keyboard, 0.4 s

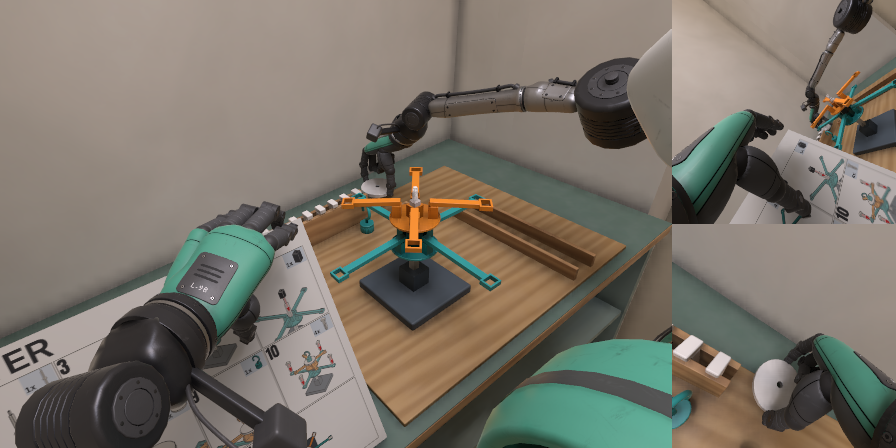R 49 510 875, -7 100 -5, -58 0 81, 48, tips 15 3 125, 15 88 125, 6 44 70, -10 40 62, -21 39 56. L -100 298 335, 1 74 67, -38 62 -68, 96, tips 15 12 123, 21 -106 124, 4 -106 125, -13 -107 122, -28 -104 102. Base. Camera 565, -5 57 82, 100 9 0

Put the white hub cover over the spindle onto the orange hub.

R> d3 r76 s16 x15 middle 0 0 -3 ring 0 0 -2 little 0 1 -2
